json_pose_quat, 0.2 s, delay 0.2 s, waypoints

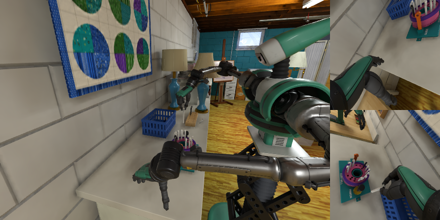R 449 -58 250, 0 0 -100, 70 71 0, 0, tips 15 36 124, 16 57 125, 7 45 63, -10 42 56, -22 42 51. L 445 455 136, 0 1 -100, -77 63 1, 96, tips 15 17 120, 21 -111 122, 4 -112 123, -12 -112 118, -28 -109 99. Base. Camera 303 800 548, 28 -90 -34, -96 -29 -1
{"right": {"position": [0.449, -0.058, 0.250], "rotation": [0.001, 0.379, 0.925, 0.001], "gripper": 0.000, "thumb": [0.015, 0.036, 0.124], "index": [0.016, 0.057, 0.125], "middle": [0.007, 0.045, 0.063], "ring": [-0.010, 0.042, 0.056], "little": [-0.022, 0.042, 0.051]}, "left": {"position": [0.445, 0.455, 0.136], "rotation": [0.004, -0.427, 0.904, 0.005], "gripper": 0.096, "thumb": [0.015, 0.017, 0.120], "index": [0.021, -0.111, 0.122], "middle": [0.004, -0.112, 0.123], "ring": [-0.012, -0.112, 0.118], "little": [-0.028, -0.109, 0.099]}, "base": [0.000, 0.000, 0.000]}

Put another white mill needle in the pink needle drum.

{"right": {"position": [0.447, 0.070, 0.249], "rotation": [0.000, 0.263, 0.965, 0.013], "thumb": [0.016, 0.049, 0.120], "index": [0.018, 0.045, 0.122], "ring": [-0.010, 0.041, 0.057], "little": [-0.021, 0.041, 0.051]}, "left": {"rotation": [0.002, -0.427, 0.904, 0.006], "middle": [0.004, -0.112, 0.122], "ring": [-0.013, -0.112, 0.119]}, "base": [0.000, 0.000, -0.001]}
